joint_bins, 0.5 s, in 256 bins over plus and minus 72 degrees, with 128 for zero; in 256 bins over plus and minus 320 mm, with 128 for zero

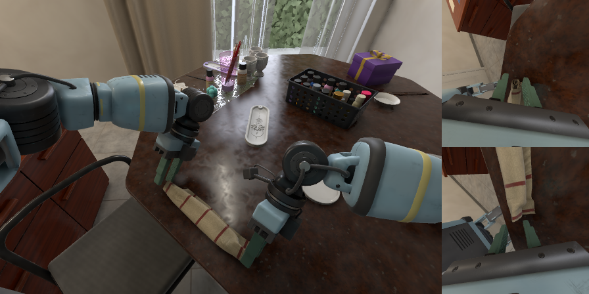R joints 111 26 -93 104 -65 75 12, 359 -15 39, -52 29 -80, 70 -39 -60, 33. L joints 123 23 -112 72 111 -107 108, 497 226 34, -55 30 -78, 68 -37 -63, 30. Torso joints 347. Base. Head 12 45. Camera 214 16 470, 69 15 -71, 21 -98 0

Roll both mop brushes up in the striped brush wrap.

160 125 128 159 112 135 169 140 147 155 136 165 121 147 137 130 128 128 128 128 128 128
